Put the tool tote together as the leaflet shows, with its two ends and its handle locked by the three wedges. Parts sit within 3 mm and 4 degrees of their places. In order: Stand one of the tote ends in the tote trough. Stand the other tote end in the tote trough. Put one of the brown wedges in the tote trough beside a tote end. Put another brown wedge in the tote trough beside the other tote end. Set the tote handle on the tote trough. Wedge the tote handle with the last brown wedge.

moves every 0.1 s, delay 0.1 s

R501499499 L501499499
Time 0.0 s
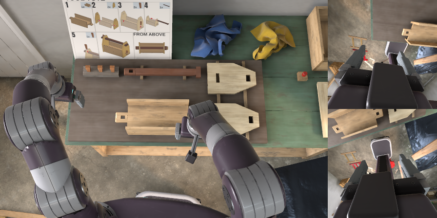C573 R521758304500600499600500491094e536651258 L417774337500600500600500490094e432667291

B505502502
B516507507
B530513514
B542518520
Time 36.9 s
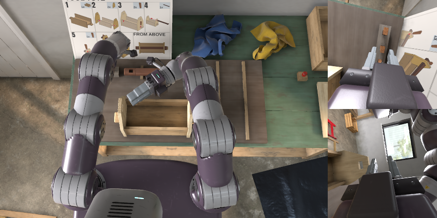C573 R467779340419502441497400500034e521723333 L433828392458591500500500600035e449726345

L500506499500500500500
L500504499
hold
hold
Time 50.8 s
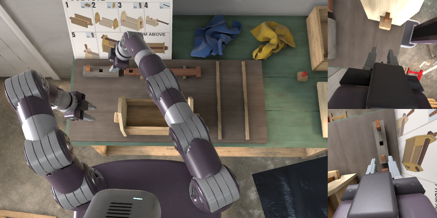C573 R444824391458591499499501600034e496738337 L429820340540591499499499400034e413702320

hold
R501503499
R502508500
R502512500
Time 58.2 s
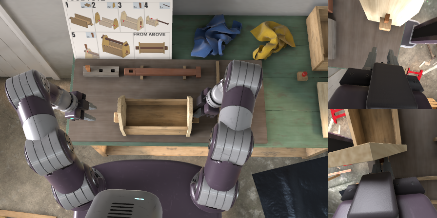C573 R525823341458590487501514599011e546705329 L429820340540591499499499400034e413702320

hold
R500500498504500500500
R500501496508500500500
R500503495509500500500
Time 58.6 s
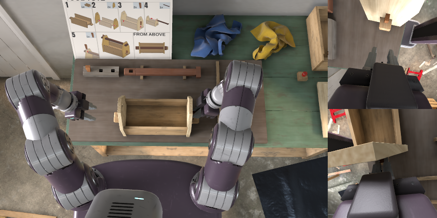C573 R525824340458590490500511599011e546704328 L429820340540591499499499400034e413702320

R500506495508500500500
R500509496505500499500
R500510497502500499500
R500509498501500500500
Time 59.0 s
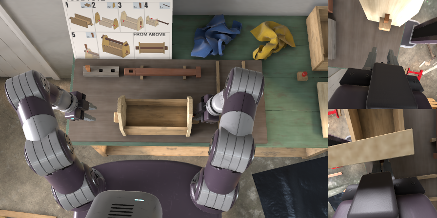C573 R525826339458591499500501600011e547706325 L429820340540591499499499400034e413702320

R500507499
R501504499
R501504499
hold
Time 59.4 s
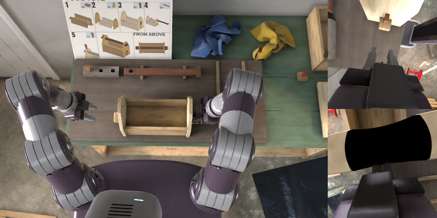C573 R525829339457591500500500600011e547708326 L429820340540591499499499400034e413702320

hold
R501502499
R501500499
hold
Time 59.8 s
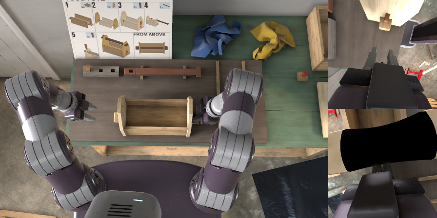C573 R525829339458591500500500600011e547708326 L429820340540591499499499400034e413702320

L501499499
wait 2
R501501499
R501502499
R501503499
R501505499
hold
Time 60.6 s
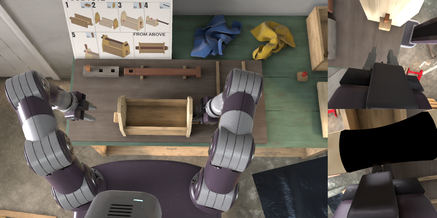C573 R525829339458591500500500600011e547708326 L429820340540591499499499400034e413702320

R501504499
R501502499e497503494 Le500500501
R501500499e497501494
Re498500498
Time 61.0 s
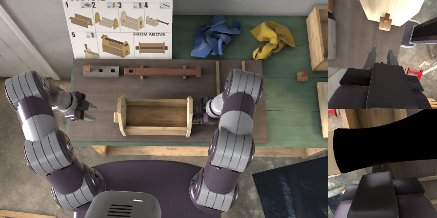C573 R525829339457590500500500600011e547709325 L429820340540591499499499400034e413702321

hold
hold
hold
R501500499500500500523
hold
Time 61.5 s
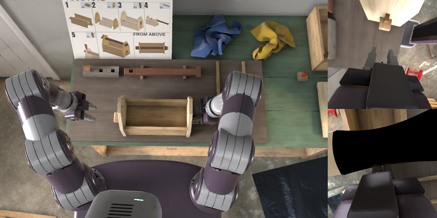C573 R525829339458591500500500600011e547709324 L429820340540591499499499400034e413702321

hold
hold
R500497499
R502493499
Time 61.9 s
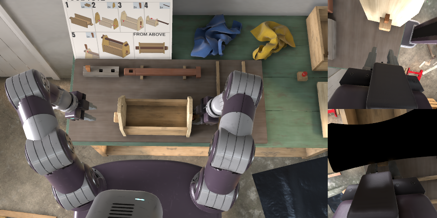C573 R525829339458591500500500600034e547709324 L429820340540591499499499400034e413702321

R504489499
R506485499
R506484499
R506486499
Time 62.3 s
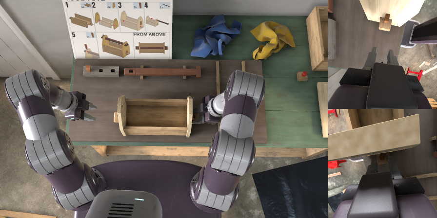C573 R527824339458591500500500600034e548704322 L429820340540591499499499400034e413702321

R504491499
R502496499
hold
hold
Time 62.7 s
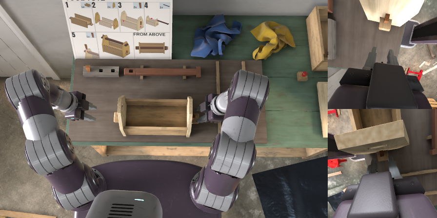C573 R528821339458591500500500600034e549702322 L429820340540591499499499400034e413702321

R496503499
R492507499
R491510499
R492511499
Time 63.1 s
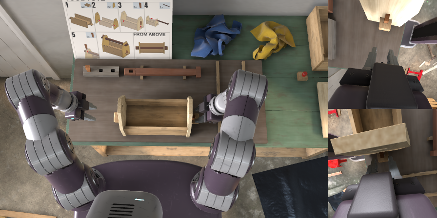C573 R526823339458591499500501600034e547704323 L429820340540591499499499400034e413702321

R495511499
R499510499
R500507499
R500504499
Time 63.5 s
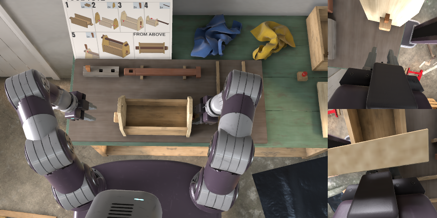C573 R525828339458591499500501600034e546708324 L429820340540591499499499400034e413702321

hold
hold
hold
R501499499500500500466
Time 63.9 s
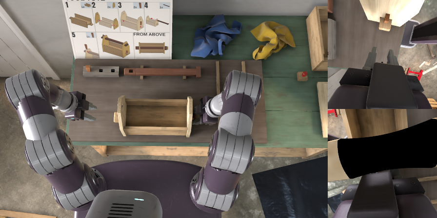C573 R525829338458591500500501600034e546709324 L429820340540591499499499400034e413702321

hold
R500500499
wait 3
R500497500
R500495500
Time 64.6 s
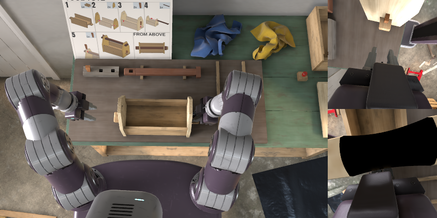C573 R525829338458591500500501600011e546709325 L429820340540591499499499400034e413702321

R500495500503500501500
R500496498505500501500
R500497499499500501500
R500498500493500501500
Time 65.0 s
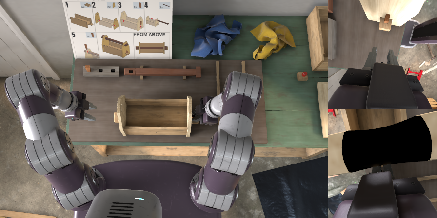C573 R525828339458591502500498600011e546708323 L429820340540591499499499400034e413702321

R500499500498500501500
R500499499506500501500
R500498498502500501500
R500498498494500501500
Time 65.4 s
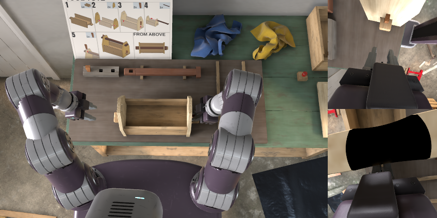C573 R525828339457590501500499600011e546708324 L429820340540591499499499400034e413702321

R500498499498500500500
R500499500506500500500
R500499499502500500500
R500498499494500500500
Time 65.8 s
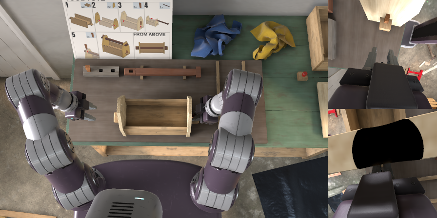C573 R525828339457590501500499600011e546707324 L429820340540591499499499400034e413702321

R500498499495500500500
R500500499502500500500
R500502498
R500503498
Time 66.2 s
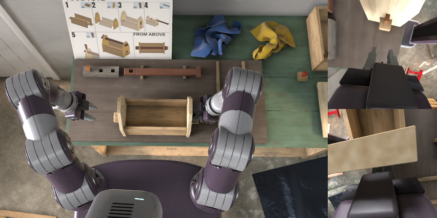C573 R525827339457590498500502600011e547707326 L429820340540591499499499400034e413702321

hold
R500502499
hold
hold
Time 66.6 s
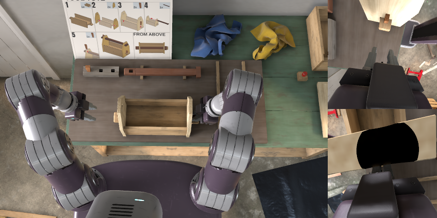C573 R525828339457590499500501600011e547708325 L429820340540591499499499400034e413702321

hold
R500500499500500499523
hold
hold
hold
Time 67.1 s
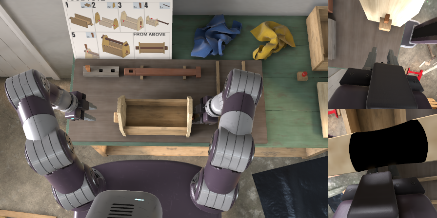C573 R525829339457590499500501600034e547708325 L429820340540591499499499400034e413702321

R501497499
R502493499
R504489499
R506486499
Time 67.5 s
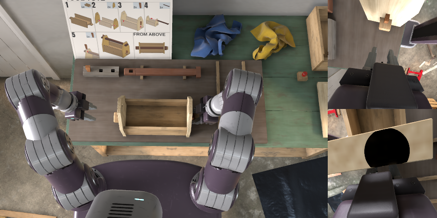C573 R525827339457590499500501600034e547707325 L429820340540591499499499400034e413702321

R507485499
R506486498
R504490499
R502496499
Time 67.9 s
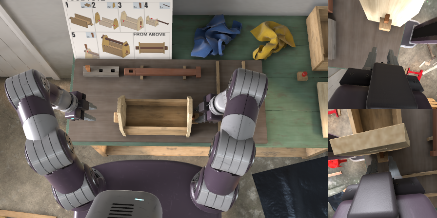C573 R528821339457590499500501600034e548701323 L429820340540591499499499400034e413702321

hold
hold
hold
R501495510500500502505 L495496498500496501500
